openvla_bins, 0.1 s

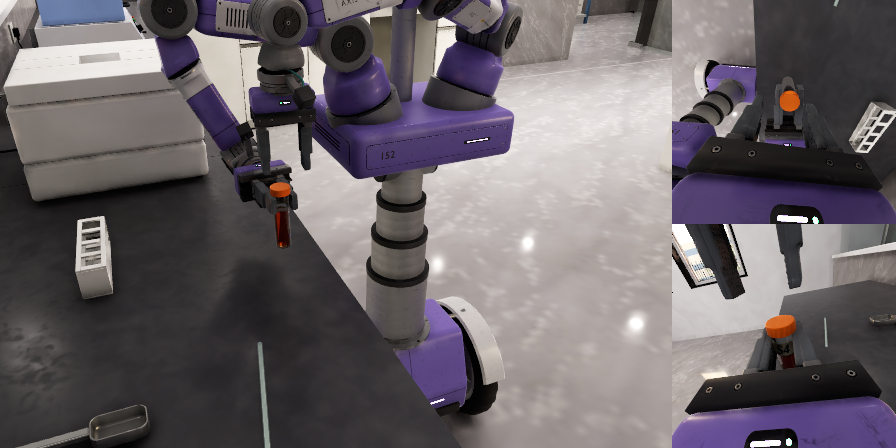R -91 -37 950, 43 44 -79, -90 22 -37, 26. L -82 -99 918, 1 87 49, -96 14 -23, 55. Camera 588, -1 -87 -49

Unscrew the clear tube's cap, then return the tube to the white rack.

129 128 128 128 127 127 0 128 128 128 128 129 129 149
